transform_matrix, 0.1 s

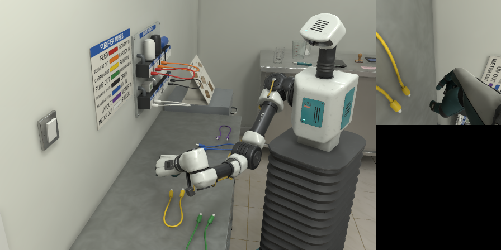R 537 -342 929, -60 -48 -64, 64 -77 -3, 16, tips 15 25 125, 15 69 126, 6 43 74, -10 40 66, -21 40 59. Base. Camera 1422 509 1668, -70 -59 -40, -65 76 0
matrix: 0.478 0.641 -0.600 0.537 0.431 -0.767 -0.476 -0.342 -0.766 -0.031 -0.643 0.929; gripper: 0.016; thumb: 0.015 0.025 0.125; index: 0.015 0.069 0.126; middle: 0.006 0.043 0.074; ring: -0.010 0.040 0.066; little: -0.021 0.040 0.059
base: 0.000 0.000 0.000

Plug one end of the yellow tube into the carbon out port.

matrix: 0.463 0.628 -0.626 0.533 0.370 -0.779 -0.507 -0.333 -0.805 0.003 -0.593 0.896; ring: -0.010 0.040 0.065; little: -0.022 0.039 0.059
